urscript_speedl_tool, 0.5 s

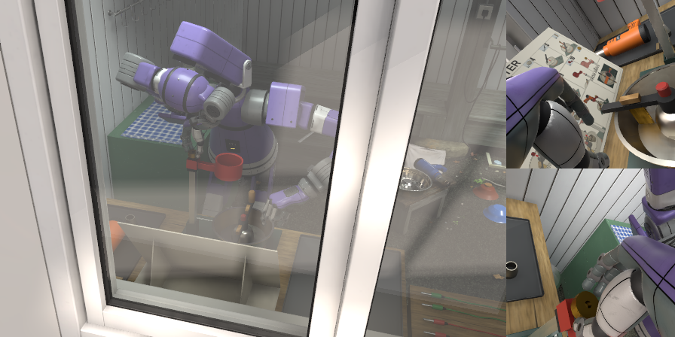R -144 769 1368, -2 100 0, -60 -1 80, 35, tips 15 24 124, 24 73 125, 6 74 125, -10 40 65. L 101 929 1239, -24 97 -7, 92 26 29, 23, tips 15 -20 124, 15 -73 125, 7 -44 74, -10 -40 66. Base. Camera 1087, 2 51 86, 100 -5 0

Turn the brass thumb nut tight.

speedl(in_tool([0.000, 0.000, 0.000, 0.00, 0.00, 0.00]), a=5) # right
rq_move(174) # right
set_thumb([0.000, 0.007, 0.000]) # right
set_index([0.001, -0.009, 0.001]) # right
set_middle([0.000, -0.009, 0.001]) # right
set_ring([0.000, 0.000, 0.000]) # right
speedl(in_tool([0.000, 0.000, 0.000, 0.00, 0.00, 0.00]), a=5) # left
rq_move(192) # left
set_thumb([0.000, 0.000, 0.000]) # left
set_index([0.000, 0.000, 0.000]) # left
set_middle([0.000, 0.000, 0.000]) # left
set_ring([0.000, 0.000, 0.000]) # left
set_base([0.000, 0.000, 0.000])
